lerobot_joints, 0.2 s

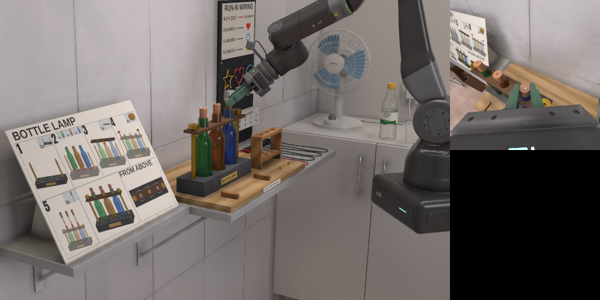R joints 33 25 94 54 22 114, 544 -284 237, 76 -13 -64, -18 -98 -1, 19. Torso joints 470. Camera 1042 1489 586, -26 -93 -26, -97 26 2
{"j1.pos": 33.3, "j2.pos": 24.6, "j3.pos": 93.9, "j4.pos": 53.6, "j5.pos": 22.1, "j6.pos": 113.7, "grip.pos": 18, "t1.pos": 470.0}

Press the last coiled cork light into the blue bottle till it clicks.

{"j1.pos": 33.3, "j2.pos": 24.6, "j3.pos": 93.9, "j4.pos": 53.5, "j5.pos": 22.1, "j6.pos": 113.9, "grip.pos": 0, "t1.pos": 470.0}
